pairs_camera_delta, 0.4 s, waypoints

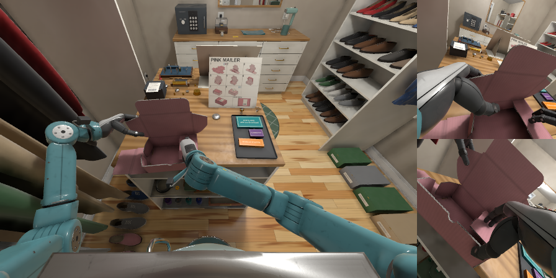R -85 66 564, -12 38 92, -27 -90 34, 65, tips 16 7 124, 21 87 126, 4 86 125. L -265 -42 555, 86 27 43, 12 71 -69, 46, tips 15 -16 125, 21 -77 125, 4 -77 125. Base. Head 0 50. Camera 553, 0 -64 -77

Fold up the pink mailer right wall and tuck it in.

R: position x=-3 y=+7 z=+13 rotation rx=-9.8 ry=+5.3 rz=-9.1 grip=-2 thumb thumb_x=+0 thumb_y=+2 thumb_z=+1 index index_x=+0 index_y=+0 index_z=+0 middle middle_x=+0 middle_y=-1 middle_z=+1 | L: position x=+0 y=+0 z=+0 grip=-1 thumb thumb_x=+0 thumb_y=+1 thumb_z=+0 index index_x=+0 index_y=+0 index_z=+0 middle middle_x=+1 middle_y=+1 middle_z=+0 | base forward=+0 left=+0 turn_left=+0.0 | head pan=-0.1 tilt=+0.0
